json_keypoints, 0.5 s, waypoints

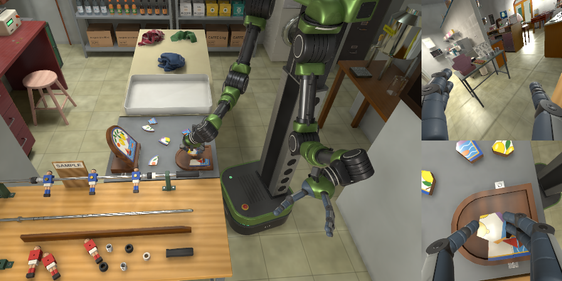R 505 79 60, -13 -35 -93, -95 32 2, 41, tips 0 -30 145, 12 26 146, -12 30 147. L 387 738 417, 79 58 -18, 47 -77 -42, 126, tips 0 75 145, 12 -74 147, -12 -74 147. Base. Camera 769 1011 1082, -26 -67 -70, -95 32 4
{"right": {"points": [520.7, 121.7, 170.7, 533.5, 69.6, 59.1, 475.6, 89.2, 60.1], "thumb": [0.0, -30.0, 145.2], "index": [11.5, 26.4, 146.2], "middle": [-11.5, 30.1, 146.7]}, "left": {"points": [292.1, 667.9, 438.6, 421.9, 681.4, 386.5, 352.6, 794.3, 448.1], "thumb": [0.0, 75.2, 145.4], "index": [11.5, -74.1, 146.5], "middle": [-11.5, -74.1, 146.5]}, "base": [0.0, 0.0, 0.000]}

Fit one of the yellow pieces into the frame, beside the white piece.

{"right": {"points": [502.4, 157.9, 147.0, 513.4, 89.9, 46.0, 467.3, 91.4, 50.6], "thumb": [0.0, -26.1, 144.6], "index": [11.5, 25.8, 146.5], "middle": [-11.5, 24.0, 145.7]}, "left": {"points": [291.9, 667.9, 438.6, 421.7, 681.3, 386.6, 352.5, 794.3, 448.2]}, "base": [-0.1, 0.0, 0.000]}
